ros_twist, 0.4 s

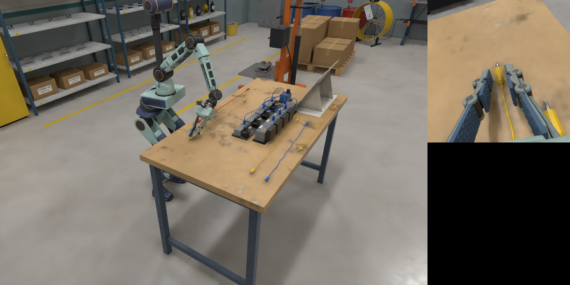R 432 -364 30, -17 -81 -57, -98 20 1, 24. Base. Camera 1184 -1739 944, -35 77 -53, 92 40 -2

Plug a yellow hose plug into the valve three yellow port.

twist: {linear: {x: 0.000, y: -0.009, z: -0.019}, angular: {x: 0.00, y: 0.00, z: 0.00}}
gripper: {position: 0.024}
cmd_vel: {linear: {x: 0.000, y: 0.000}, angular: {z: 0.000}}
